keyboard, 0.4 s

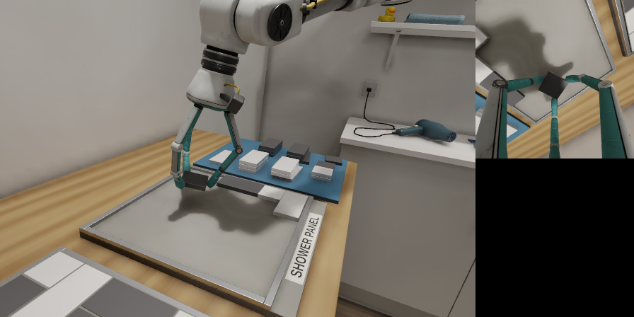R -66 234 492, -17 98 0, -98 -17 0, 54, tips 0 -33 199, 29 16 199, -29 16 199. Base. Camera 303, 3 36 93, 100 -8 0

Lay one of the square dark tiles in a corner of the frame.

> a72 f11 s54 e14 j2 x15 index -1 1 0 middle 1 1 0
